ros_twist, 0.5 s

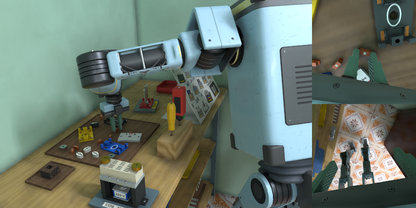R 330 -157 301, 0 0 -100, 0 -100 0, 110. L 329 543 25, 0 1 -100, 39 -92 0, 19. Base. Camera -723 545 572, 91 -15 -39, -18 -98 -4

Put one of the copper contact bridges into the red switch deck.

right_twist: {linear: {x: 0.000, y: 0.000, z: 0.000}, angular: {x: 0.00, y: 0.00, z: 0.00}}
right_gripper: {position: 0.110}
left_twist: {linear: {x: 0.043, y: -0.029, z: 0.102}, angular: {x: 0.00, y: 0.00, z: -0.13}}
left_gripper: {position: 0.017}
cmd_vel: {linear: {x: 0.000, y: 0.000}, angular: {z: 0.000}}
